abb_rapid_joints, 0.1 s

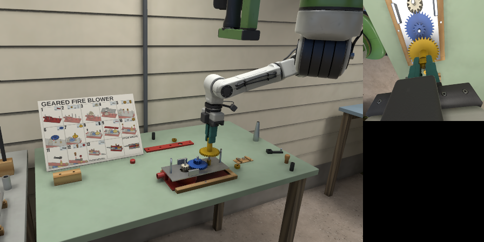R joints 51 83 -115 127 68 -74 -10, 739 35 161, 1 1 -100, 100 1 1, 14. Torso joints 566. Base. Camera -149 627 609, 84 -43 -33, -45 -89 4
MoveAbsJ [50.8,82.5,-115.1,127.0,68.0,-74.2,-9.7], vmax, fine, tool0;
g_MoveTo 14.1;
Set_torso [566.3];
Set_base [0.0,0.0,0.0];

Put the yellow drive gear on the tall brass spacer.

MoveAbsJ [52.2,82.2,-114.9,127.3,68.4,-73.1,-10.8], vmax, fine, tool0;
g_MoveTo 6.7;
Set_base [0.2,0.0,0.0];
